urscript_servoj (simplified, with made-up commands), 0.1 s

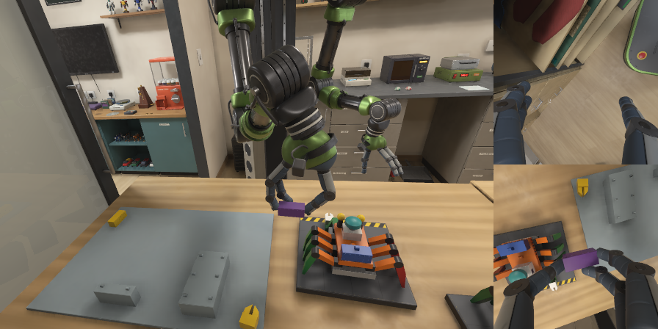R joints 16 17 111 26 -105 129, 543 -332 1012, -5 -17 -98, -71 -69 15, 32, tips 0 -23 143, 12 37 147, -12 15 143. L joints 0 -25 117 0 -107 0, 330 221 798, 42 0 -91, -91 0 -42, 126, tips 0 75 145, 12 -74 147, -12 -74 147. Torso joints 672. Base. Camera 841 -559 1312, -80 35 -48, 44 89 -8
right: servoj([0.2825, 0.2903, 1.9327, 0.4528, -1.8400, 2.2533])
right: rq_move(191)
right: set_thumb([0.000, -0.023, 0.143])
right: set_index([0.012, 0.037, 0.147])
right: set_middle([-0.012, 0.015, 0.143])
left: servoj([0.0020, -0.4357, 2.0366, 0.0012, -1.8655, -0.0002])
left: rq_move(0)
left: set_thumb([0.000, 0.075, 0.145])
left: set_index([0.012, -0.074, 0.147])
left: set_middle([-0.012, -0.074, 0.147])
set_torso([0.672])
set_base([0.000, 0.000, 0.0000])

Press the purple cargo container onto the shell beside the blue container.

right: servoj([0.4175, 0.1904, 1.9808, 0.4896, -1.8452, 2.1226])
right: rq_move(221)
right: set_thumb([0.000, 0.007, 0.128])
right: set_index([0.012, -0.002, 0.135])
right: set_middle([-0.012, 0.002, 0.138])
set_base([0.000, 0.000, -0.0002])
